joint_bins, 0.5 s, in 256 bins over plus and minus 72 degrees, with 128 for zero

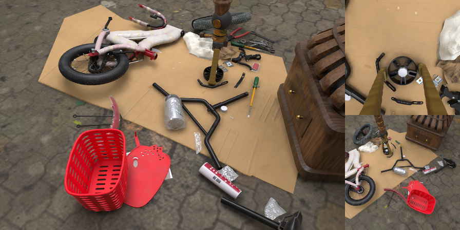R joints 33 89 97 -2 -6 -22, 598 -376 27, 0 0 -100, -16 -99 0, 123. Camera 759 865 1033, 3 -67 -74, -100 -6 1

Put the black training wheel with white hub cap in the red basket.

128 128 128 128 128 128 175
